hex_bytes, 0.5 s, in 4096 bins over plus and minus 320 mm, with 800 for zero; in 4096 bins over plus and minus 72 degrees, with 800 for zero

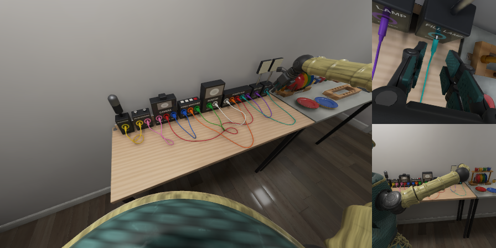R 636 455 803, 4 88 47, 93 -21 32, 34. Base. Head 5 46. Camera 1415, 0 72 70, 100 0 0

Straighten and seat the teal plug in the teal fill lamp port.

78D7F18DA7E0867801B13800800800800800
